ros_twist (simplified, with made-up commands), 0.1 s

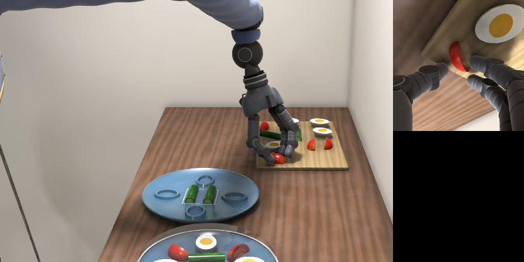R 849 -252 890, 21 -27 -94, 93 35 11, 28, tips 0 -26 177, 15 25 178, -15 24 178. Base. Camera 368 -1653 1529, 18 91 -36, 98 -20 -3

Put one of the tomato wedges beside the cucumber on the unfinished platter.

twist: {linear: {x: 0.000, y: 0.002, z: -0.009}, angular: {x: 0.00, y: 0.00, z: 0.00}}
gripper: {position: 0.027}
thumb: {thumb_x: 0.000, thumb_y: 0.000, thumb_z: 0.000}
index: {index_x: 0.000, index_y: 0.000, index_z: 0.000}
middle: {middle_x: 0.000, middle_y: 0.000, middle_z: 0.000}
cmd_vel: {linear: {x: 0.000, y: 0.000}, angular: {z: 0.00}}
